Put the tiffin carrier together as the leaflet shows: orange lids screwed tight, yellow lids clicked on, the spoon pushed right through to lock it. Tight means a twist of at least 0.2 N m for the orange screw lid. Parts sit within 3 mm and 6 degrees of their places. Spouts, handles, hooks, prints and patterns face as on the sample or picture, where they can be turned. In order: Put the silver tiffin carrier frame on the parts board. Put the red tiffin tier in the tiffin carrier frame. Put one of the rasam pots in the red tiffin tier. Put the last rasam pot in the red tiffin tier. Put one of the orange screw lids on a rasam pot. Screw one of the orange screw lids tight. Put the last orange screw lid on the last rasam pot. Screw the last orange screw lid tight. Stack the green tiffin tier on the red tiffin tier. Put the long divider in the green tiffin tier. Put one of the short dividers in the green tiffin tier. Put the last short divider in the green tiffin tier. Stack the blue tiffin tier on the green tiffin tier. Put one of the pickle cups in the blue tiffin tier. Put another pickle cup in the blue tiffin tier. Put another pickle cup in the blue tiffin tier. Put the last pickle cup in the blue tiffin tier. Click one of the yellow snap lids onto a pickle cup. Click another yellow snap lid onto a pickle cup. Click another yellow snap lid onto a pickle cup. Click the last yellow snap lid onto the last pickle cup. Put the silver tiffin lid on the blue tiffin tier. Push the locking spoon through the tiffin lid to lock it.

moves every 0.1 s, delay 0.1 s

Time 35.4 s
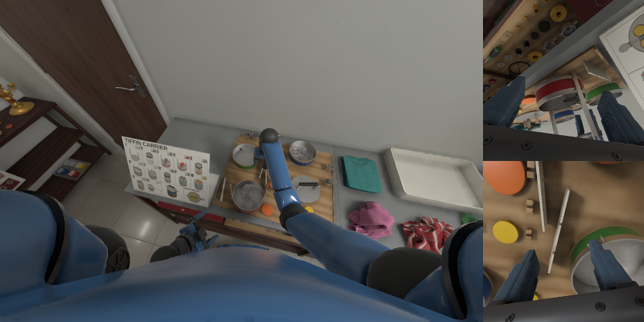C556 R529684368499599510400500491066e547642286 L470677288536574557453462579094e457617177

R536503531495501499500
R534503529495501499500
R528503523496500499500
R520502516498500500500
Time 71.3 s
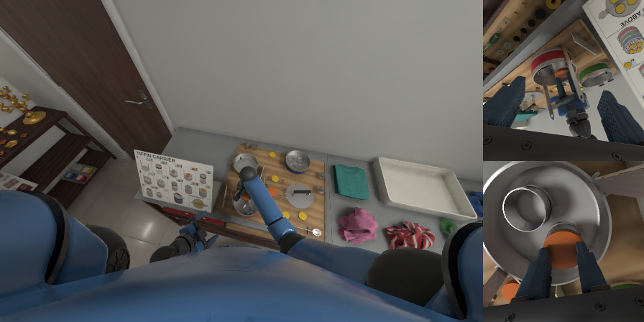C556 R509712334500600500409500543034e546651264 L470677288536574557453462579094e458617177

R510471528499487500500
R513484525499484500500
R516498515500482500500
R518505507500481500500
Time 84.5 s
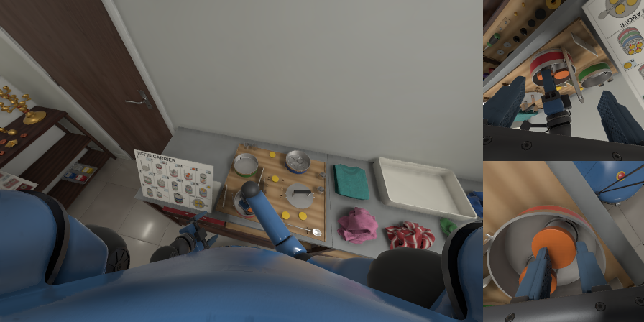C556 R511714318499600501432500427034e554653249 L470677288536574557453462579094e459617177

R504506496498559500500
R503505498499558500500
R502505498499558500500
R501505497499559500500
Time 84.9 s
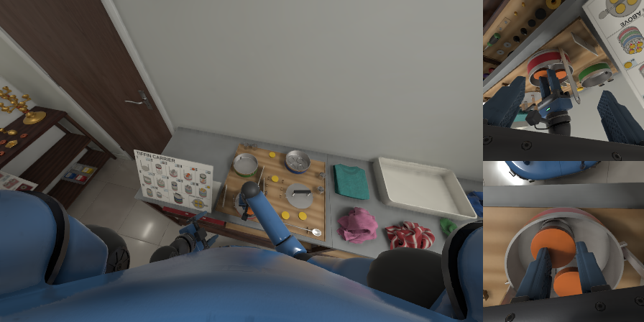C556 R511715318501600501402500517034e553653249 L470677288536574557453462579094e458617177

R500504497499559500500
R499504497500558501500
R499504499500554501500
R499501500500534501500
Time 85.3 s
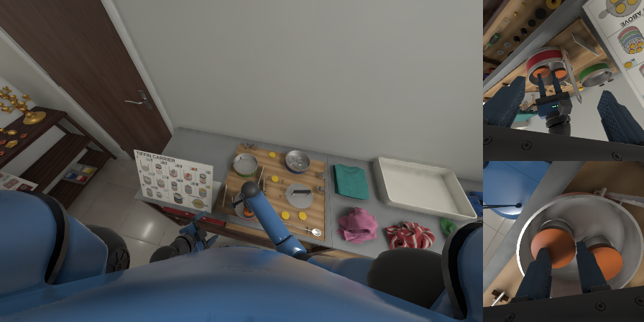C556 R511715317501600500441501581034e553653250 L470677288536574557453462579094e458617177

R498498501501509501500
R498497501501479501500
R499498500500455500500
R500500499500445500500
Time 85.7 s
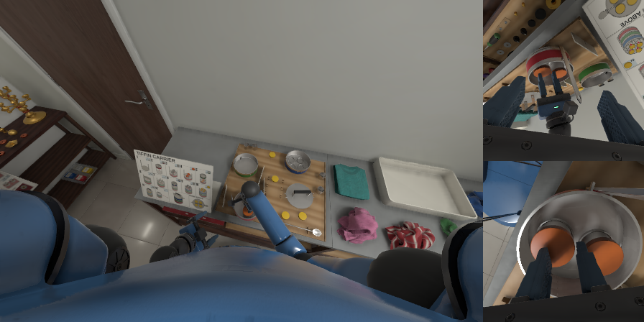C556 R511714317500600500445500584034e553653249 L470677288536574557453462579094e458617177

R500500500500443500500
R500500500500443500500
R500500500500443500500
R500500500500443500500
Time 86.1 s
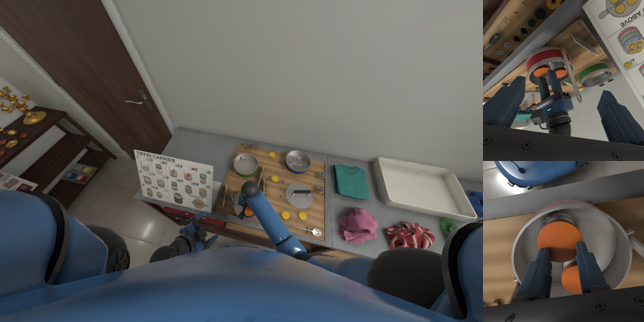C556 R511714317500600500401500511034e553653249 L470677288536574557453462579094e458617177

R500500500500443500500
R500500500500443500500
R500500500500443500500
R500500500500443500500
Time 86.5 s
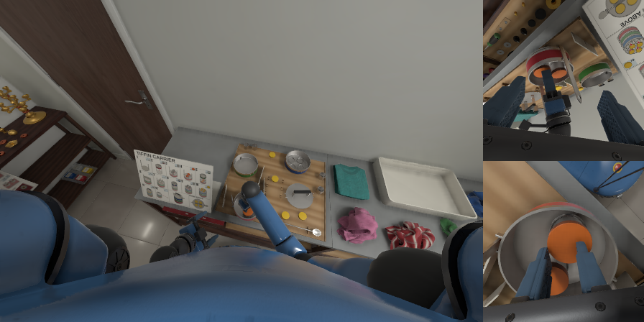C556 R511714317500600500421500439034e554653249 L470677288536574557453462579094e458617177

R500500500500443500500
R500500500500443499500
R501500500500447499500
R501503499500467500500
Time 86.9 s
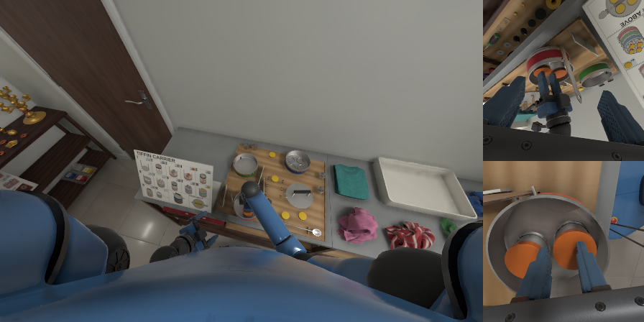C556 R511714317500600500507500400034e553653249 L470677288536574557453462579094e458617177

R501506499500493500500
R500505499500523500500
R500505499500547500500
R500505499500556500500
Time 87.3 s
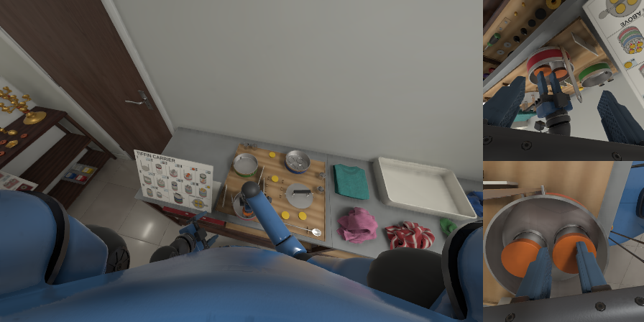C556 R511715317500600500501500400034e553653250 L470677288536574557453462579094e458617177

R499505500500558500500
R499505501501559500500
R499505502501559500500
R499505502501558499500
